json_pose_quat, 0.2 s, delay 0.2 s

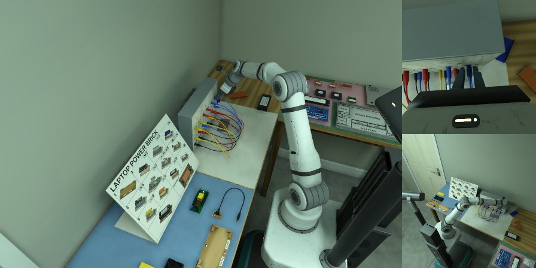R 565 -457 141, 51 -2 -86, -4 -100 0, 19. Base. Camera 225 673 965, 27 -68 -68, -94 -35 -1
{"arm": {"position": [0.565, -0.457, 0.141], "rotation": [0.004, 0.964, -0.019, 0.265], "gripper": 0.019}, "base": [0.000, 0.000, 0.000]}

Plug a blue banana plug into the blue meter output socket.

{"arm": {"position": [0.561, -0.457, 0.148], "rotation": [0.004, 0.964, -0.019, 0.266], "gripper": 0.022}}
